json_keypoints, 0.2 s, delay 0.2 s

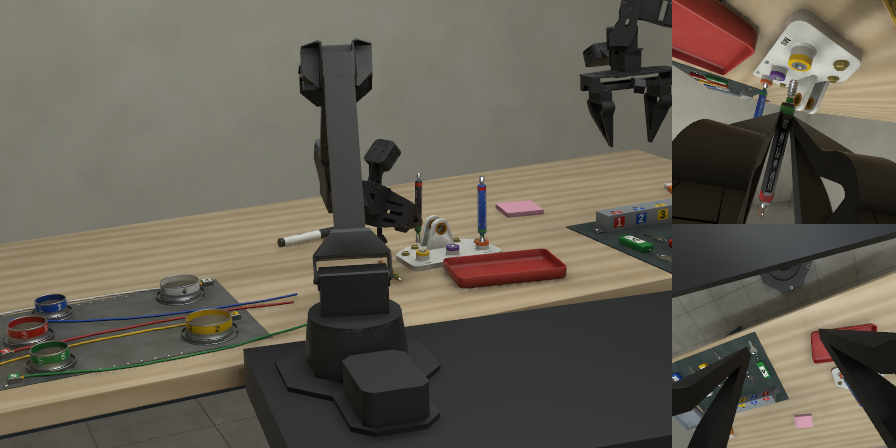R 286 -41 255, -3 -1 -100, -3 100 -1, 66. L 517 238 89, 43 -81 -41, 88 47 0, 12. Camera -1266 807 638, 93 -22 -28, -25 -97 -4
{"right": {"points": [289.4, -39.4, 374.9, 287.1, -83.7, 255.4, 284.3, 2.3, 254.6]}, "left": {"points": [465.3, 335.1, 137.5, 531.0, 245.9, 88.8, 503.1, 230.9, 88.9]}}

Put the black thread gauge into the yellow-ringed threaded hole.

{"right": {"points": [289.4, -39.4, 374.9, 287.0, -83.8, 255.5, 284.2, 2.1, 254.5]}, "left": {"points": [471.6, 331.5, 129.3, 535.5, 240.6, 81.7, 511.4, 227.6, 82.3]}}
